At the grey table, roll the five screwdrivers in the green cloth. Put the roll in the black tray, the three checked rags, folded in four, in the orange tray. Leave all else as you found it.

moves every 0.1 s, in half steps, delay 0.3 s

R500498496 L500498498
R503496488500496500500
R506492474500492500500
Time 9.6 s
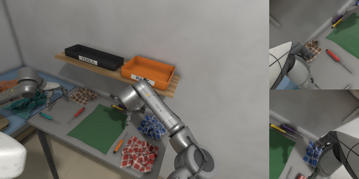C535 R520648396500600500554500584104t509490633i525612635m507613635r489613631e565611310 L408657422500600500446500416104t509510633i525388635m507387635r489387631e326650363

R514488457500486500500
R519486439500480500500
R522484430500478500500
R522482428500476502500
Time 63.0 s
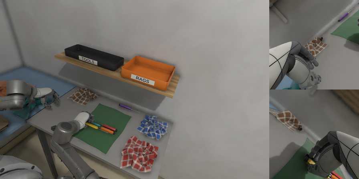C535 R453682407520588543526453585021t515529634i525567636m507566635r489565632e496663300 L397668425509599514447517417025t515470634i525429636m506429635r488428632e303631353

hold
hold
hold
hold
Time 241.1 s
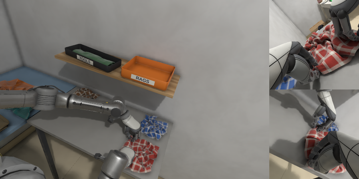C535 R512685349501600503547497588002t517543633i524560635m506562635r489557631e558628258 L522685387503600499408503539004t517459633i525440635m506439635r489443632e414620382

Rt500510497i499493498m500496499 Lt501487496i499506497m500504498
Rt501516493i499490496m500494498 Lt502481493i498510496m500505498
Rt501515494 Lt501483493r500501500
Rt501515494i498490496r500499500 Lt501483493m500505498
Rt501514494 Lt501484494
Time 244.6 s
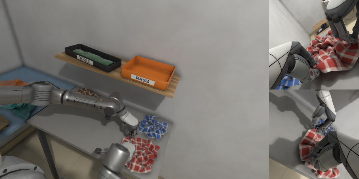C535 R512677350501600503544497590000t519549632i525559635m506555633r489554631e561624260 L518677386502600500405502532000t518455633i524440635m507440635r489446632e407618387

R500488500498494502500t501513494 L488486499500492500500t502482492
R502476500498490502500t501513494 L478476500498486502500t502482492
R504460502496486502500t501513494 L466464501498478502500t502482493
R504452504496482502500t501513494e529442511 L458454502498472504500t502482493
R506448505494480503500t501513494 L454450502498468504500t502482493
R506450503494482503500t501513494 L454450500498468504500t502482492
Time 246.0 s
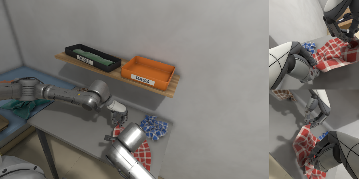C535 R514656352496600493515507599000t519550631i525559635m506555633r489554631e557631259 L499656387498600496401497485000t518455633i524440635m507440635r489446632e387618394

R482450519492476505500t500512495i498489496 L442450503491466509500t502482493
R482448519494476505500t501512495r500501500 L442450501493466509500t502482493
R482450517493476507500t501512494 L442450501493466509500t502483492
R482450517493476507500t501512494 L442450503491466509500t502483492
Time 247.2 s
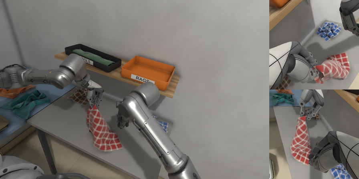C535 R502627363489596475467520592000t518545633i526558636m507557635r489555631e561616290 L463627389490597476437475426000t518455633i524440635m507440635r489446632e370602402

R460460523495488506500t503515494i498491496 L436458502493472511500t502483492e449394510
R466466519496490504500t501505499i499497499m500499500 L446464501493476509500t502483493i499513495e460410502
R475474514498492504500t499497501i499500500m500501501 L458474500495484508500t502482493e472438500
R485486507 L476486498497492506500t502482493
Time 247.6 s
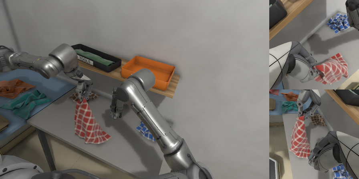C535 R495620368487595471458521588000t518548632i525556635m507555634r489555631e558612303 L452620389488595472453470417000t518455633i524441635m507440635r489446632e360581406

R496494500500498502500 L490494497t502482493
R500496498 Lt502482493
Rt501507497i499496498m500499499 Lt502482493
Rt503514494i499491496m499496498 Lt502482493r500501500
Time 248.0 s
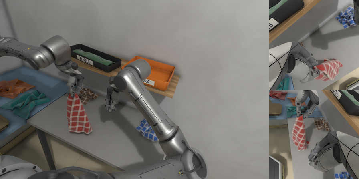C535 R490616371487594468453522586000t518545633i525557635m507556635r489555631e556610307 L444616389487594468463465414000t518455633i526441635m507440636r489446632e355573406

Rt503514494 Lt502482492
Rt501504499i499496499m500499500 Lt502482492
Rt499497501i499500500m500502501 Lt502482492
Rt499493502i500500501m500500501 Lt502482493m499508497
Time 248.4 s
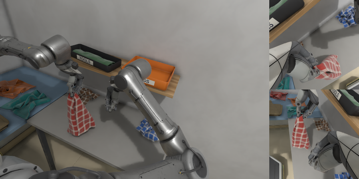C535 R491615371487594468453522585000t518548632i525556635m506555634r489555631e556610307 L444615390486594468463465414000t518454633i526441635m507440636r489446632e356573406

Rt499497502i500499501 Lt502482493
Lt502482492
Lt502482492
Rt500499499i500498499 Lt502482492
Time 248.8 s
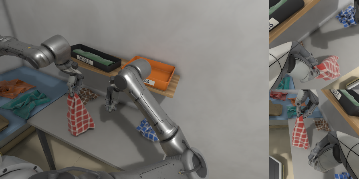C535 R491616371487594468453522585000t517543633i526557636m506555635r489555631e556610307 L444615390486594468463465414000t518455633i526441635m506440636r489447632e356573406

Rt501507497i499494497m500498499 Lt502482492
Rt503515494i498490496m500496498 Lt502482492
Rt502520492i497488495m500495497 Lt502482492
Rt502510497i498494498m500498499 Lt502482492
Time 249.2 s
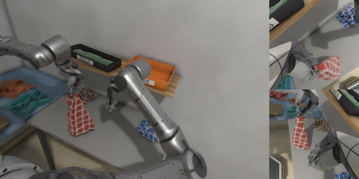C535 R491616371487594468453522585000t517543634i525555636m506555635r489555631e556610307 L444615390486594468463465414000t518455633i526441635m506440636r489447632e356573406

Rt500499501i499499500m500501501 Lt502482492
Rt500499500 Lt502482492
Lt502482492
Lt502481492
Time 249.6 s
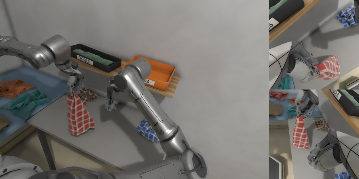C535 R491616371487594468453522585000t518546633i526555636m506553634r489555631e556610307 L444615390486594468463465414000t518455633i526441635m506440636r489447632e356573406

Lt502481492
Lt502481492
Lt502481492
Lt502481492
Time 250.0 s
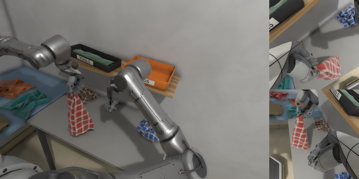C535 R491616371487594468453522585000t518544633i525555636m506554635r489555631e556610307 L444615390486594468463465414000t518455633i526441635m506441636r489447632e356573406

Ri499498499 Lt502481492
Lt502481492
Lt502481492
Lt502481492
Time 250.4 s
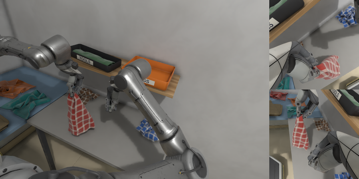C535 R491616371487594468453522585000t518544633i525555636m506554635r489555631e556610307 L444615390486594468463465414000t518455633i526441635m506441636r489447632e356573406

Rt500503500i499497499 Lt502481492
Rt500503500 Lt502481492
Rt500503500 Lt502481492
Lt502481492
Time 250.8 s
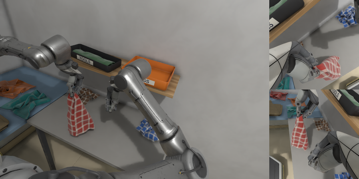C535 R491616371487594468453522585000t518544633i525555636m506554635r489555631e556610307 L444615390486594468463465414000t518455633i526441635m506441636r489447632e356573406

Lt502481492
Lt502481492
Ri500498499m500499500e508484497 Lt502481492
Re525454486 Lt502481492
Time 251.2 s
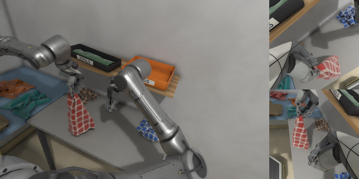C535 R491616371487594468453522585000t518544634i525555636m506554635r489555631e556610307 L444615390486594468463465414000t518455633i526441635m506441636r489447632e356573406

Lt502481492
L500498496t502481492
Ri499497499 Lt502481492
Lt502481492
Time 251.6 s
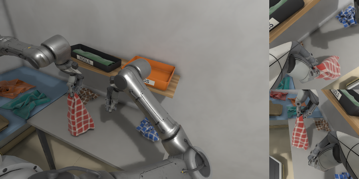C535 R491616371487594468453522585000t518545634i525556636m506554635r489555631e560604306 L444615390486594468463465414000t518455633i526441635m506441636r489447632e356572406

Lt502481492
Lt502481492
Lt502481492
Lt502481492
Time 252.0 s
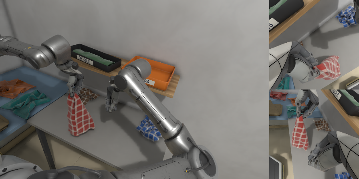C535 R491616371487594468453522585000t518545634i525556636m506554635r489555631e560604305 L445615389486594468463465414000t518455633i526441635m506441636r489447632e356573406

Lt502481492
Lt502481492
Lt502481492
Lt502481492
Lt502481492
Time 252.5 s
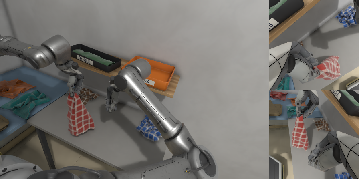C535 R491616371487594468453522585000t518545634i525556636m506554635r489555631e560604305 L445615389486594468463465414000t518455633i526441635m506441636r489447632e356573406

Lt502481492
Lt502481492
Re512472495 Lt502481492
Re527438484 Lt502481492
Re532416481 Lt502481492
Re528416480 Lt502481492
Re521416484 Lt502481492
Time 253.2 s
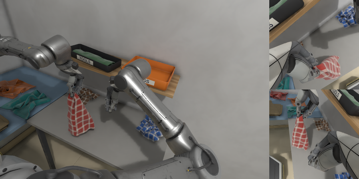C535 R491616371487594468453522585000t518545634i525556636m506554635r489555631e562598304 L445615389486594468463465414000t518455633i526441635m506441636r489447632e356573406

R498500498502504502500t500500499i500499500m500502500r500503500e516442483 L500496500t502481492
R498502496503508506500t498491501i501509501m500511501r500510500e510478481 L502490502502496500500t502481492
R499506494507516511500t497483501i501513500m500519501r500520501 L506482503504494500500t502481492
R499510492509522513500t497482500i500522501m500514499r500515500 L508476503504492500500t502481492e512472501
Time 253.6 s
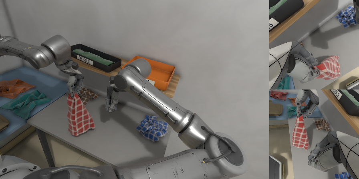C535 R491616370486594468453522586000t518545634i525556636m506554635r489555631e567582300 L445615389486594468463465414000t518455633i526441635m506441636r489447632e356573406

R499512490511526515500i499514499m500512499r500511500 L510472505504490502500t502481492e516452499
R499510492511526515500r500505499 L509468507504490502500t502481492e516452499
R499510494511526517500 L509470507506490501500t502481492e518468500
R498510498511526517500 L509472507506490501500t502481492e516470499
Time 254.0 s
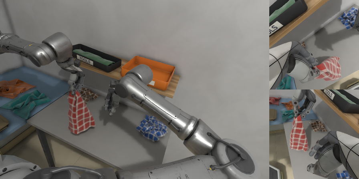C535 R490618370475594476464514592031t515527634i525575636m506572635r489574632e570585292 L446611391487594470468467411000t518455633i526441635m506441636r489447632e358566406

R500512498511526515500m500501500 L509472507506490503500t502481492e514456497
R500508498511528515500 L509470509504490502500t502481492e514454495
R500508496511526517500 L509470507504490500500t502481492e516464495
R500506498511526517500 L509470507506490501500t502481492e516466495
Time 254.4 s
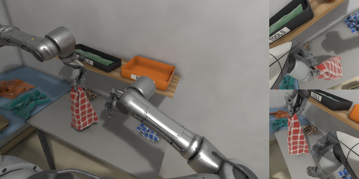C535 R490620370461591490481503598035t514525634i525576635m506576635r488577631e571591283 L449606393488595472475470408000t518455633i526441635m506441636r489447632e362558406

R502506500511526515500 L509470507506490501500t502481492e517456491
R502506500511526515500 L509470507506490503500t502481492e517456491
R504504504511528515500e506486472 L512472505506490501500t502481492e521464492
R504504504509528515500e522414476 L514476503506488501500t502481492e525468492
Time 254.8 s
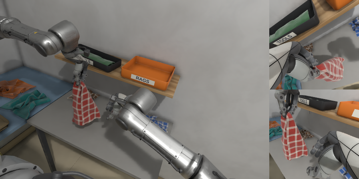C535 R490621371450586505500495600036t514525634i525576635m506577635r488577631e570599275 L451600395489596474482473405000t518455633i526441635m506441636r489447632e364549404

R504504500509526515500e520414480 L516480501506486501500t502481492e529468490
R504504496511524517500e506472478 L520482500506484501500t502481492e533468491
R506504499511526517500e498520480 L522484498506484501500t502481492e535468489
R508504501511526517500e494544481 L524484496506484501500t502481492e535468489
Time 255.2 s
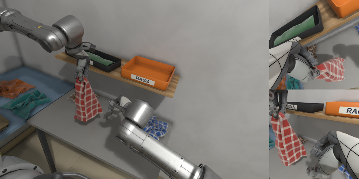C535 R491622372444580521520489597036t514525634i525576635m506577635r488577631e573590270 L455595396490597477491477403000t518455633i526441635m506441636r489447632e369542402

R506504501511526517500e489554483 L522484496506484501500t502481492e535468487
R506504501511526515500 L522484496506484501500t502481492e537468485
R504504498511526515500e483564484 L522484498506484501500t502481492e537470485
R504504498511528515500 L522484498508484499500t502481492e538470483
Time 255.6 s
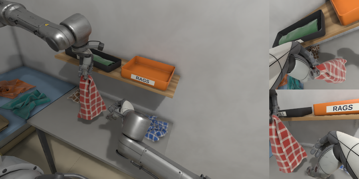C535 R493623373440571537539486591036t514525634i525576635m506577635r488577631e572597265 L460592396492598480502480402000t518455633i526441635m506441636r489447632e376534400

R506506499511528515500 L522484498508484499500t502481492e538470481
R506506497511526517500 L522484498506484501500t502482492e538470479
R506506497511526517500 L522484496506486501500t502482492e540474479
R505506494511526515500 L522484496506484501500t502481492e538472477
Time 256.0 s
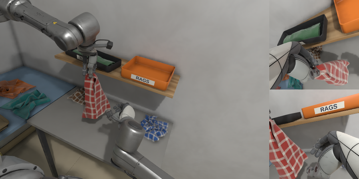C535 R494623373442561554558484580036t514525634i525576635m506577635r488577631e568610261 L465589396494599484514485402000t518455633i526441635m506441636r489447632e384528396

R505508494511526515500 L522486498506484501500t502481492e540474475
R503510492511528515500 L522484498506484501500t502481492e540474475
R503510492511528515500 L522484496506484501500t502481492e540476473
R503510490511526515500e437580484 L522484496508484499500t502481492e538476473
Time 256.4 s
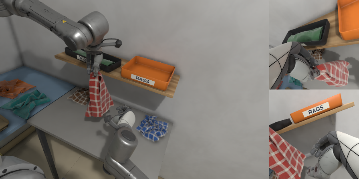C535 R497625373446550568573486567036t514525634i525576635m506577635r488577631e560625258 L471587395495599487525489404000t518455633i526441635m506441636r489447632e391521391

R503512490511526515500e435578484 L518488498506486499500t502482492e534480475
R501512488511526517500 L514488497504490500500t502482492e530482477
R497512488511526517500 L508492499502494500500t502481492e519488484
R497514488509526515500 Lt502481492
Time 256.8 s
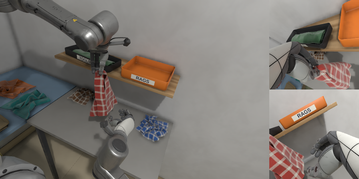C535 R498627372456539581586491551036t514525634i525576635m506577635r488577631e548641254 L476584395496600491535493407000t518455633i526441635m506441636r489447632e399516385

R495514488509524513500 Lt502481492
R495510490507518511500 Lt502482492
R497506492505512506500 Lt502482492
Lt502481492
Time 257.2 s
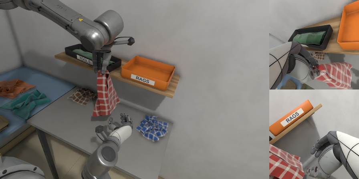C535 R499629370468529590594498534036t514525634i525576635m506577635r488577631e535653251 L477583395496600492538494408000t518455633i526441635m506441636r489447632e401514383

Lt502481492
Lt502481492
R496498500 Lt502481492
Lt502481492
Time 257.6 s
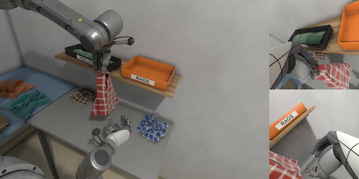C535 R499630369472526593596500529036t514525634i525576635m506577635r488577631e530656250 L478583395496600492538494408000t518455633i526442635m506441636r489447632e401514383

Lt502481492
R496498500 L494498499t502481492
Lt502481492
Lt502481492
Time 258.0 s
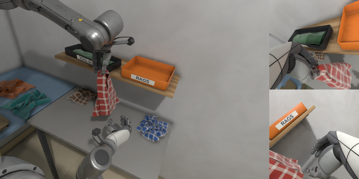C535 R499630369472526592596500529036t514525634i525576635m506577635r488577631e530656250 L477583395497600492538494408000t518455633i526442635m506441636r489447632e401514383

Lt502481492
Lt502481492
Lt502481492
Lt502481492
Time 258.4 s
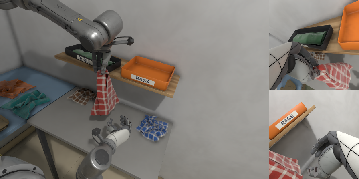C535 R499630369472526592596500529036t514525634i525576635m506577635r488577631e530656250 L477583395497600492538494408000t518455633i526442635m506441636r489447632e401514383

Lt502481492
Lt502481492
Lt502481492
Lt502481492
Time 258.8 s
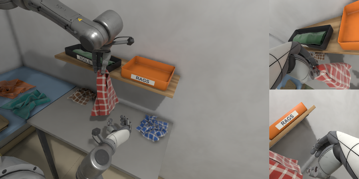C535 R499630369472526592596500529036t514525634i525576635m506577635r488577631e530656250 L477583395497600492538494408000t518455633i526442635m506441636r489447632e401514383

Lt502481492
Lt502481492
Lt502481492
Lt502481492
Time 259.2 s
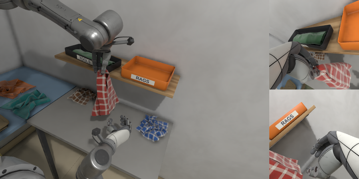C535 R499630369472526592596500529036t514525634i525576635m506577635r488577631e530656250 L477583395497600492538494408000t518455633i526442635m506441636r489447632e401514383

Lt502481492
Lt502481492
Lt502481492
Lt502481492
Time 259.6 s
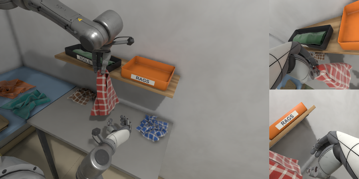C535 R499630369472526592596500529036t514525634i525576635m506577635r488577631e530656250 L477583395497600492538494408000t518455633i526442635m506441636r489447632e401514383

Lt502481492
Lt502481492
Lt502481492
Lt502481492
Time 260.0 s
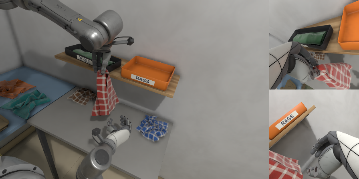C535 R499630369472526592596500529036t514525634i525576635m506577635r488577631e530656250 L477583395497600492538494408000t518455633i526442635m506441636r489447632e401514383

Lt502481492
Lt502481492
Lt502481492
R496498500t499497500i500503500m500503500r500503500 Lt502481492
R494498501500504500500t499496500i500504500m500504500r500504500 Lt502481492
R490500505502510500500 Lt502481492
R483500509502516500500e461526531 Lt502481492
R481502512504518500500e453528538 Lt502481492
R479500514504520500500e446530539 Lt502481492
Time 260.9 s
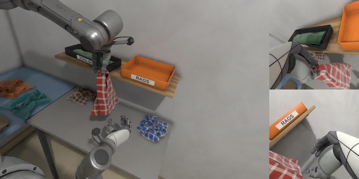C535 R499630369474526593596500527042t514522634i525579635m506580635r488580631e527658252 L477583395496600492538494408000t518455633i526442635m506441636r489447632e401514383

R481502512504520500500e444528539 L496498498t502481492
R481500512504520500500e446524539 Lt502481492
R481502512504520500500 Lt502481492
R481500512504520500500 Lt502481492
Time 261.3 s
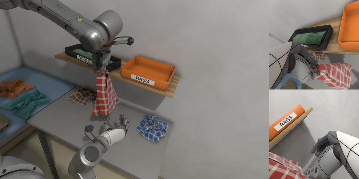C535 R496630372486523596599500515043t514521634i525580635m506581635r488581631e517664259 L477583395496600492538494408000t518455633i526442635m506441636r489447632e401514383

R481502512504520500500 Lt502481492
R481502512504520500500 Lt502481492
R481502514504518500500 Lt502481492
R486500519504516500500 Lt502481492
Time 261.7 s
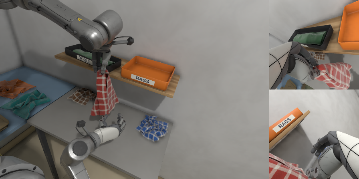C535 R493631375500520598600500500044t514521634i525580635m506581635r488581631e505668267 L477583395496600492538494408000t518455633i526442635m506441636r489447632e401514383

R492502523502510500500e481500534 Lt502481492
R498504528502506500500e495496532 Lt502481492
R501504530 Lt502481492
R503504530 Lt502481492
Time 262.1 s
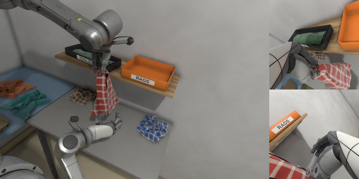C535 R491632379512518598599500488044t514521634i525580635m506581635r488581631e497670274 L477583395497600492538494408000t518455633i526442635m506441636r489447632e401514383

R503504532 Lt502481492
R503504532 Lt502481492
R503504530 Lt502481492
R502502522 Lt502481492
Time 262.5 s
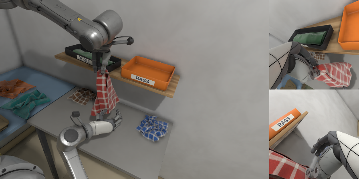C535 R491633385514517598599500486044t514521634i525580635m506581635r488581631e497669279 L477583395497600492538494408000t518455633i526442635m506441636r489447632e401514383

R501502514e509496517 Lt502481492
R499500506e509496511 Lt502481492
Re505498506 Lt502481492
Lt502481492
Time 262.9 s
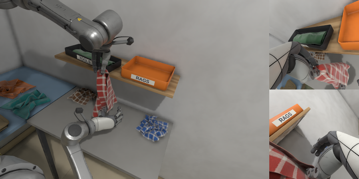C535 R492634391514517598599501486044t514521634i525580635m506581635r488581631e497668282 L477583395497600492538494408000t518455633i526442635m506441636r489447632e401514383

Lt502481492
Lt502481492
Lt502481492
R500498498 Lt502481492
